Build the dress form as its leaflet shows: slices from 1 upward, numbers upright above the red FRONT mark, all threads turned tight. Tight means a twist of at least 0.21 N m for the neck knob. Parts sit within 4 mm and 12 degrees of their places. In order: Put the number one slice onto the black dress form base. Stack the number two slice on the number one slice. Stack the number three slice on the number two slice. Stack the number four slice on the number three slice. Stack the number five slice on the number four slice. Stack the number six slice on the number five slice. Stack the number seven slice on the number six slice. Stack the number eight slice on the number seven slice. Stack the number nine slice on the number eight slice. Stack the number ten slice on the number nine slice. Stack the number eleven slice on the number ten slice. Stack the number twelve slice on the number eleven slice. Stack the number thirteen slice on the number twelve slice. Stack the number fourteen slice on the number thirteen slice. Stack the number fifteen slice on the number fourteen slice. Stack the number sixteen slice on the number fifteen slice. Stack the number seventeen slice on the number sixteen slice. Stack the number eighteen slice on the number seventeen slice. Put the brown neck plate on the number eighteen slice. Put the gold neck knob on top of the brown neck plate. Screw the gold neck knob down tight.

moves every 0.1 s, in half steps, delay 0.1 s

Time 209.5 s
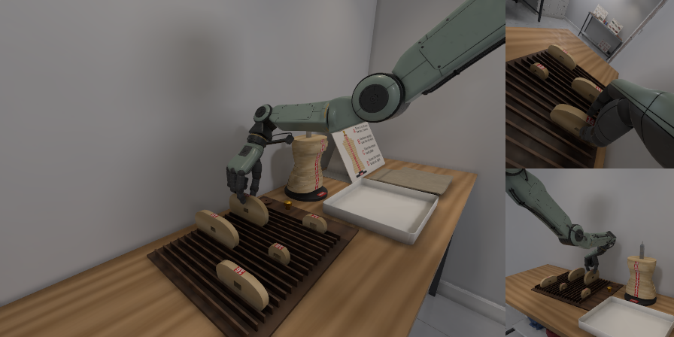C518 R497582413500600499433500426009t520536649i521576650m508552590r487549580e574508381

Rt500505500i500496500
Rt500505500i500496500
Rt500501500i500501500
Rt500507498i501493498m500500498r500500499
Rt501514495i502486495m500499496r500500496
Rt502520493i503480493
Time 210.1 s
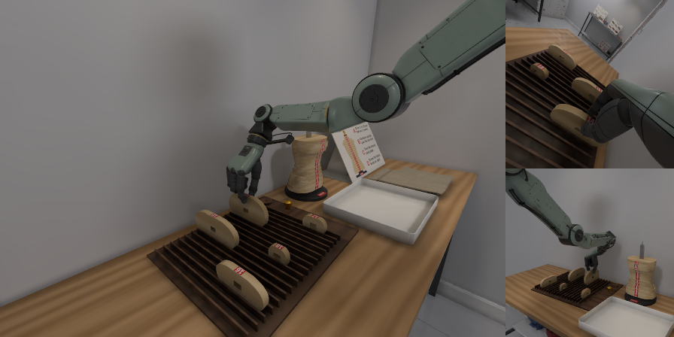C518 R497582413500600499433500426001t520542649i521572650m508552588r487549578e574508381

Rm500500496r500500496
R500496500i503481493m500500496r500500497
R500488500t502519493m500500496r500500497
R500474500m500500496r500500497
R500460500m500500496r500501497
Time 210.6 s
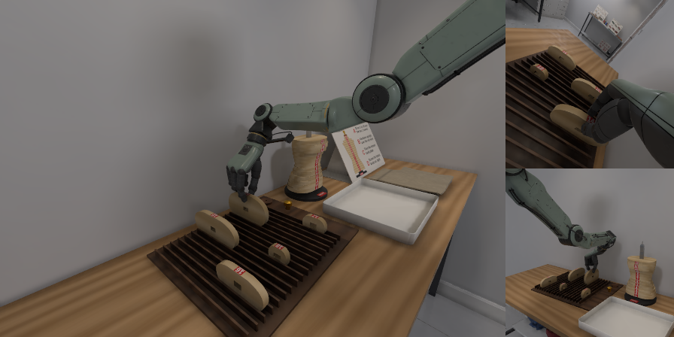C518 R497579413500600499433500426000t520543648i521572650m508552582r487549573e574509380

R500450503500502503500
R501448510500504506500m500500496r500501497
R504452518499506510500
R507452524498508516500
R508452528500512520500m500502499r500501498
